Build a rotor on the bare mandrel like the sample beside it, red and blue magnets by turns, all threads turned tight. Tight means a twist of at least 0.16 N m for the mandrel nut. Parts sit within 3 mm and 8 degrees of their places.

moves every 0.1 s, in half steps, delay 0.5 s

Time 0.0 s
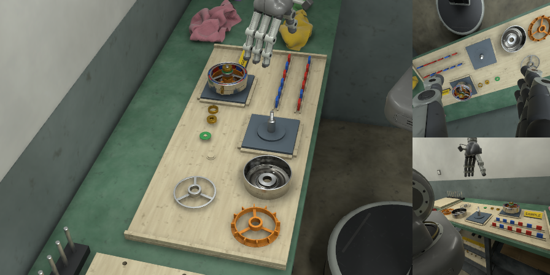C543 R538704568500600500438500421152t500408676i530590678m500590678r470590678e635618566

hold
R500508492500502500500
R497522479500506500500
R493544453500512500500
R490566425500520500500
R487578406500526500500
R484582393500528500500
R483582386500530502500
R485582387500530502500
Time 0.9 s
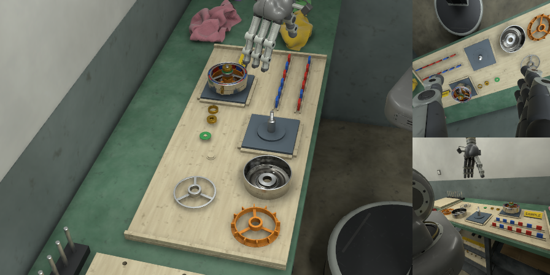C543 R537707565500600500436500423152t500408676i530590678m500590678r470590678e635619566

R487582396500528502500
R487584406498524501500
R488584431498518501500
R494582459500512502500
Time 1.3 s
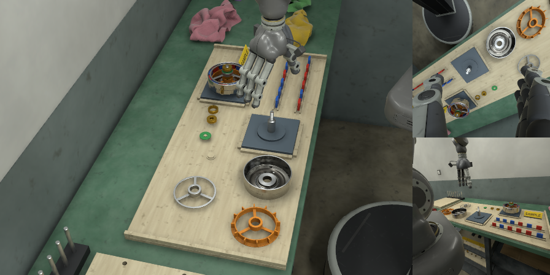C543 R534725544501600501422501438152t500408676i530590678m500590678r470590678e626621562

R499582481
R500582494
R500576502
R500566502498500501500
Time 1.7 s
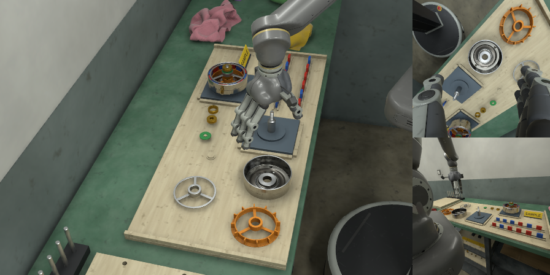C543 R531743522501600501411501455152t500408676i530590678m500590678r470590678e613627555

R500548502
R500530502
R502514500
R502504500
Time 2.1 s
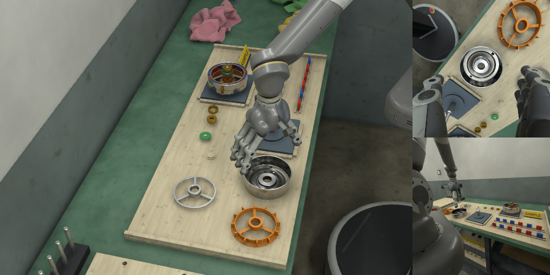C543 R530762518501600501409501458152t500408676i530590678m500590678r470590678e604634550

hold
hold
R500512502
R501528502
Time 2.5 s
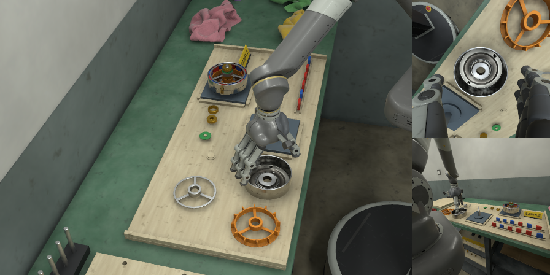C543 R530771518500600500409500458152t500408676i530590678m500590678r470590678e599638549

R501542502
R500546500
R500536500
R500522500
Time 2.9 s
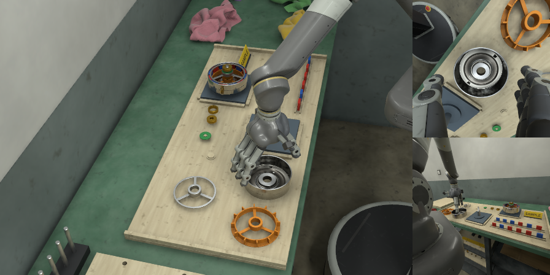C543 R530772518500600500409500458152t500408676i530590678m500590678r470590678e598638549

R500510500
hold
hold
R502498500
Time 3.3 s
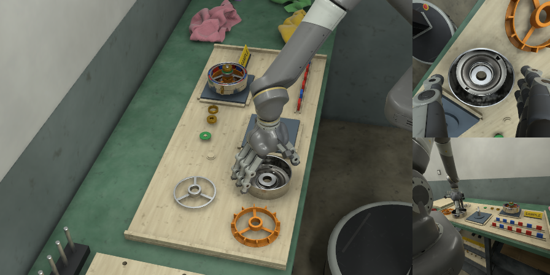C543 R530781518500600500409500458152t500408676i530590678m500590678r470590678e594642548

Rt500504500i500496500m500496500r500496500
Rt500505500i500495500m500495500r500495500
hold
Rt500504500i500496500m500496500r500496500
R500500500t500504500i500496500m500496500r500496500
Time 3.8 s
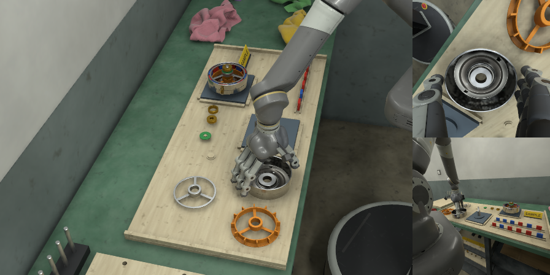C543 R530783518500600500409500458152t500408676i530590678m500590678r470590678e593643548

Ri500496500m500496500r500496500
Rt500503499i500496499m500496499r500496499
Rt500502499i500496499m500496499r500496499
Rt500503500i500496500m500496500r500496500
Rt500503500i500495500m500501500r500495500
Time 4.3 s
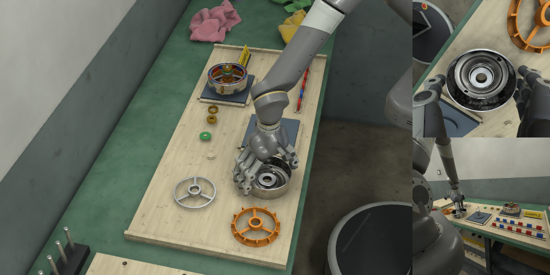C543 R530783518500600500409500458144t500415676i530582679m500582679r470582679e593643548

Rt500504500i500494500r500494500
Rt500499500
Rt500499500i500499500m500498500r500499500
Rt500511502i500495501m500493501r500495501
Rt500523504i500491502m500488503r500491502
Rt500530503i500485502m500485503r500485502
R500498500i500485502m500484503r500485502
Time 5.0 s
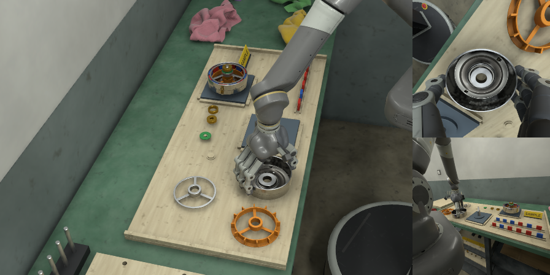C543 R530783518500600500409500458139t500418676i530573678m500580678r470573678e593643548

R500492500t500529502i500483501m500483502r500483501
R500480500
R500458500
R499434504
R503416521
R507400547
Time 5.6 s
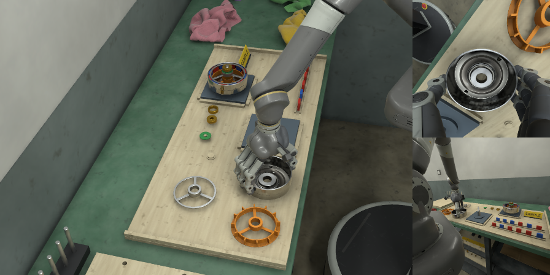C543 R531783518500600500409500458133t500422676i530572678m500578678r470572678e593643548

R513402582e563450536
R516414609
R519446622
R518472626
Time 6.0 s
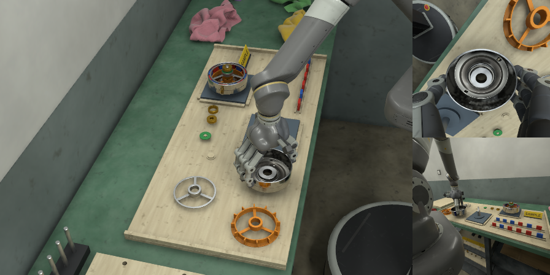C543 R531774519500600500409500458133t500421676i530572678m500578678r470572678e597639549

R517488622502500499500
R515492611
R513498582
R508500549500500500500
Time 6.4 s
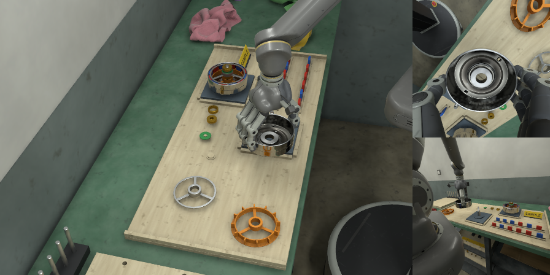C543 R533755538499600499409499458133t500421676i530572678m500578678r470572678e610629557

R503498521
hold
hold
R500504502500496500500
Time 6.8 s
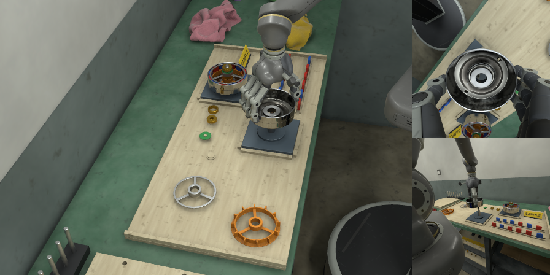C543 R537754563500600500409500458133t500421676i530571678m500577678r470572678e616625566

R500518502500492498500
R500534502
R500548500500498500500
R502554500
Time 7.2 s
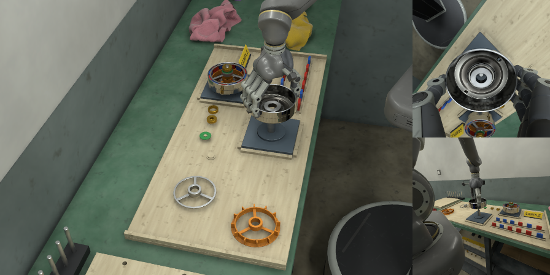C543 R538754568500600500409500458133t500421676i530571678m500577678r470572678e617625568

R502552500
R502544500
R502536500
R502522500
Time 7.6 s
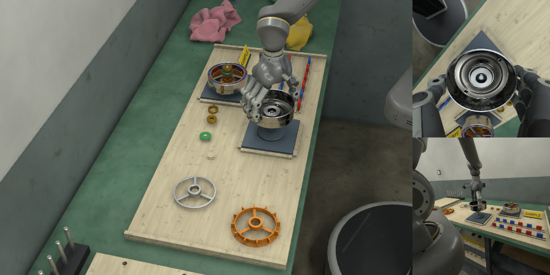C543 R537761568501600500411501454133t500421676i530571678m500577678r470572678e613627569

R502508500
R502498500
hold
R500496500
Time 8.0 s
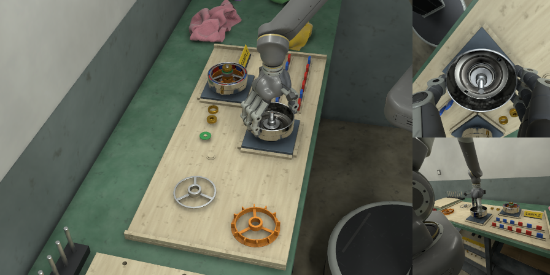C543 R537772568501600500411501454133t500421676i530571678m500577678r470572678e606632570

hold
R500500500t500524503i500492501r500491501
Rt500518504i500498501m500488503r500498501
Rt500508504i500512499m500498503r500519498
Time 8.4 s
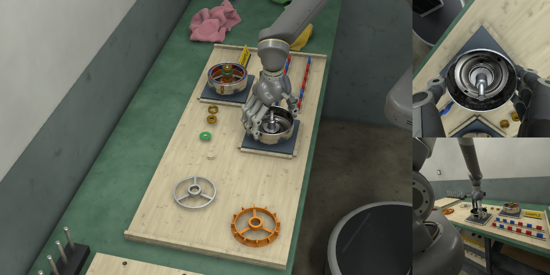C543 R538776568500600500411500454133t500421676i530571678m500578678r470572678e603633570

Rt500490501i500534492m500507502r500533492
Rt500486499i500541485m500505501r500546480
Rt500490499i500536482m500509499r500532484
R502502500i500522485r500519487
Rt500497500r500508494
Rt500497499
R500498500t500503500m500496500
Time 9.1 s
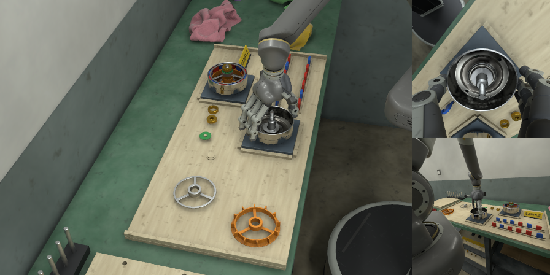C543 R538776568500600500411500454143t500417678i530595675m500583680r470597674e603633570

R500484500t500512500m500488500
R500470498
R500456498t500509499m500490499
R500452494500502500500t500508499m500499500
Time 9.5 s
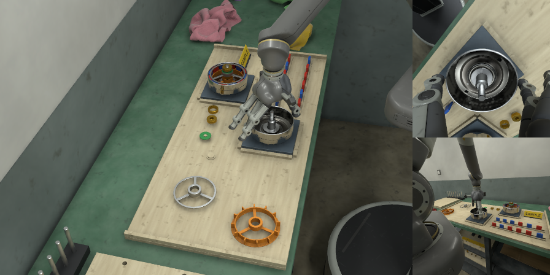C543 R538776568501600500411500454152t500409677i530623658m500590678r470623658e603633570

R495466472500504500500t500507499m500503500
R489486446500508500500t500506500m500505500
R484498418500512500500t500507500
R480500398500514500500t500507500
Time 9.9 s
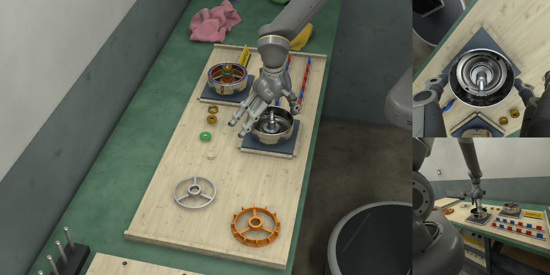C543 R538772568500600500411500454138t500419677i530624657m500579678r470625657e605632570

R479500387500516500500t500507500
R477500385500518500500t500505500
R477500385500518500500t500504500
R477500385500516500500t500503500
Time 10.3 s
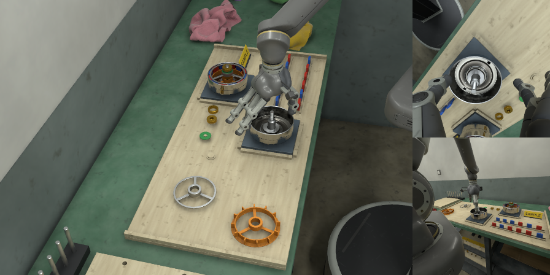C543 R536766559500600500409500459131t500426676i530624657m500581678r470625657e609630567

R479500385500516500500t500503500
R477500385498516501500t500503500e483528438
R477500385498516501500t500503500e483530438
R477502385500516502500t500503500
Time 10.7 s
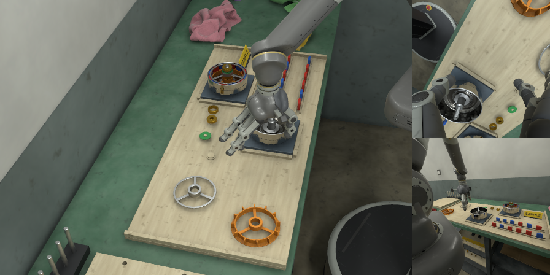C543 R531766538500600500405500469125t500433676i530624657m500581678r470625657e604633557

R477512385500518502500
R478526389500516502500t500502500
R482542409500512502500t500502500
R488552433498510501500t500493500m500495501
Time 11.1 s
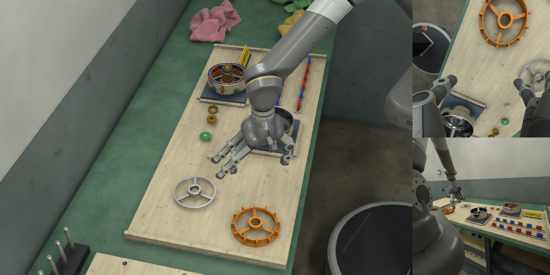C543 R525766509501600500401501484122t500436676i530624657m500581678r470625657e599639544

R493544463498506501500t500501501i500496503m500482503r500497503
R495526486t500498500i500501500m500494500r500499500
R499510498t500505500m500492499r500500499
Rt500504499m500494498r500502498
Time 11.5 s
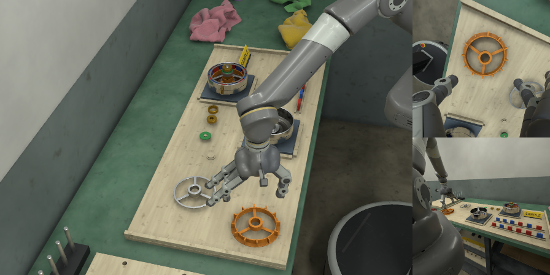C543 R521769487500600501400500495120t500438676i530624657m500581678r470625657e594649529

Rm500491499
Rt500504499m500490499
Rt500505500m500489500
Rt500505500m500488500
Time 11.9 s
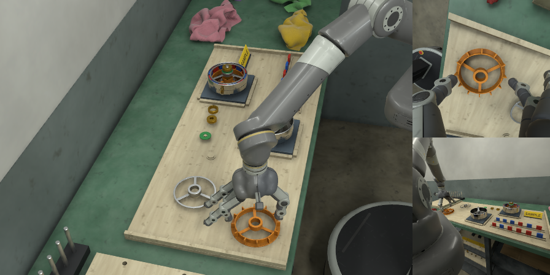C543 R519778477500600501400500500110t500437677i530624657m500571680r470623659e590658523

Rt500499500m500494500
R501512502t500499500m500495500
R501528502t500501500m500495500
R501534502500502500500t500503500m500495500
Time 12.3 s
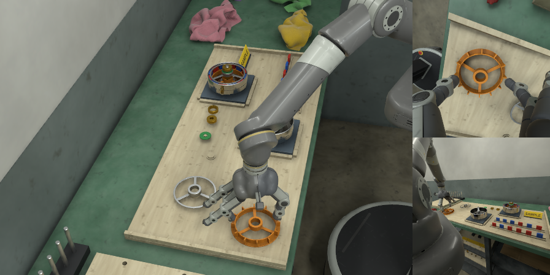C543 R519778477500600500400500500095t500442676i530625657m500560678r470625656e590658523

R500528500t500505500m500495500
R500526500t500505500m500495500
Rt500506500m500495500
Rt500506501m500495500
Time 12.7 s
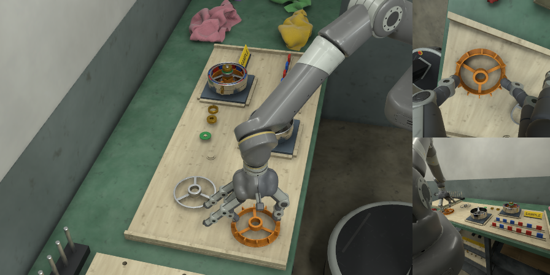C543 R519780477500600500400500500085t500443676i530625657m500551678r470625657e590658523

Rm500495500
Rt500506501m500495500
Rt500506501m500495500
Rm500495500
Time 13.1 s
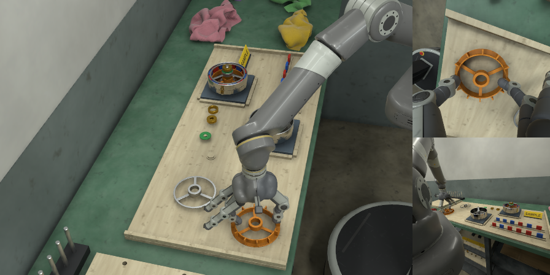C543 R519783477502600500400502501078t500444675i530625657m500545678r470625657e588661522

Rm500495500
Rt500501501m500495500
Rm500495500
Rm500495500
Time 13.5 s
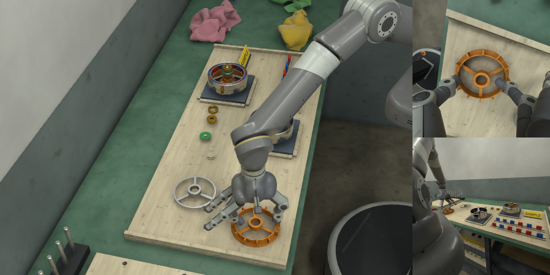C543 R519783477504600500400504500071t500445675i530625657m500539678r470625657e587662523

Rm500495500
Rm500495500
Rm500495500
Rm500495500
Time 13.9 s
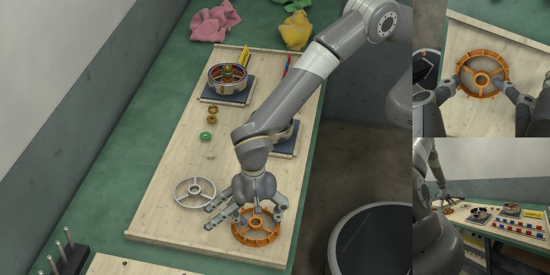C543 R519783477504600500400504500066t500445675i530625657m500533678r470625657e587662523

Rm500495500
Rt500507501i500498502m500492498r500498502
Ri500497503r500496504
Rt500508500i500496503m500492497r500494505
